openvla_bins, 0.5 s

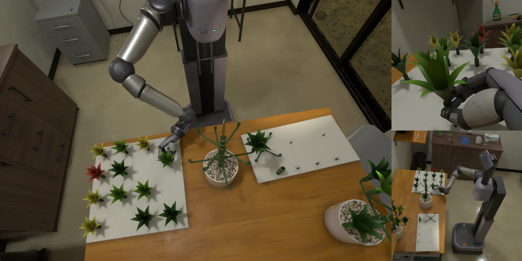R -110 128 794, 13 99 3, -99 13 3, 6, tips 13 30 104, 20 48 105, 5 49 105, -8 36 47. Base. Camera 807, -9 -47 -88

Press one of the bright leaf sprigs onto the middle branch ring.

131 119 82 125 117 105 0 128 128 128 128 128 128 128 128 128 128 128 128 128 128 128
